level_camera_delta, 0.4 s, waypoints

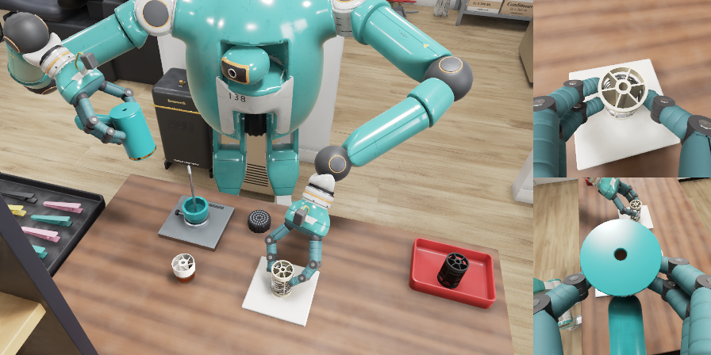R -265 485 657, 70 65 -30, -39 0 -92, 49, tips 0 -34 145, 12 34 146, -12 31 146. L 41 706 477, -40 68 -61, -84 -1 54, 37, tips 0 28 145, 12 -27 147, -12 -26 147. Base. Camera 763, 1 69 73, 100 -1 0

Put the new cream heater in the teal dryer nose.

R500500500500500500486t500524492i500478494m500482495 L495473504499502500485t500490497i500509498m500506499 B500500500
